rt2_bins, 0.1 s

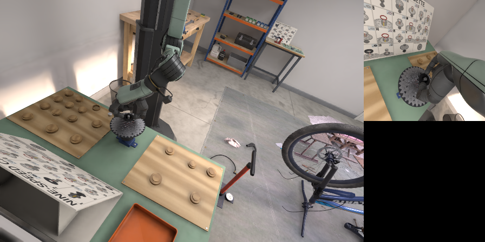R 440 -312 147, 0 -1 -100, -31 -95 1, 18, tips 22 31 129, 23 81 131, 8 53 76, -13 52 67. Base. Camera 900 -448 637, -56 48 -68, 43 87 26

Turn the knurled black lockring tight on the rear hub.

0 128 128 128 127 128 99 248 128 128 128 128 128 128 128 128 128 128 128 128 128 128 128
